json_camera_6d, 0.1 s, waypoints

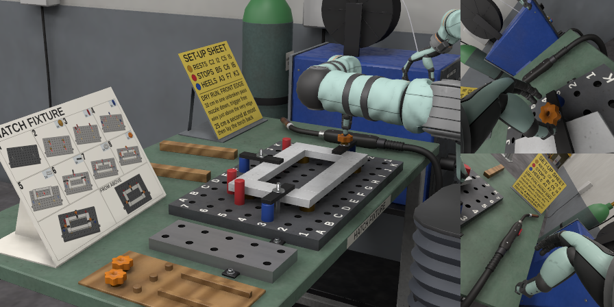R 544 -206 2006, 0 95 32, -74 -21 64, 64, tips 13 1 104, 18 78 105, 3 77 105. L 312 -68 1869, 0 95 32, -20 31 -93, 50, tips 13 -8 105, 20 -71 106, 5 -70 105. Base. Camera 623, 0 -95 -32
{"right": {"position": [0.544, -0.206, 2.006], "rotation": [-0.671, 0.234, -0.704, -0.742, -0.212, 0.637], "gripper": 0.064, "thumb": [0.013, 0.001, 0.104], "index": [0.018, 0.078, 0.105], "middle": [0.003, 0.077, 0.105]}, "left": {"position": [0.312, -0.068, 1.869], "rotation": [0.981, 0.065, -0.184, -0.195, 0.311, -0.930], "gripper": 0.050, "thumb": [0.013, -0.008, 0.105], "index": [0.020, -0.071, 0.106], "middle": [0.005, -0.070, 0.105]}, "base": [0.000, 0.000, 0.000]}

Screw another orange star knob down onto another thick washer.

{"right": {"position": [0.544, -0.206, 2.006], "rotation": [-0.670, 0.237, -0.703, -0.742, -0.212, 0.636], "gripper": 0.064, "thumb": [0.013, 0.000, 0.104], "index": [0.018, 0.078, 0.105], "middle": [0.004, 0.077, 0.105]}, "left": {"position": [0.288, -0.075, 1.839], "rotation": [0.999, 0.017, -0.036, -0.040, 0.316, -0.948], "gripper": 0.049, "thumb": [0.013, -0.008, 0.105], "index": [0.019, -0.070, 0.106], "middle": [0.005, -0.071, 0.105]}, "base": [0.000, 0.000, 0.000]}
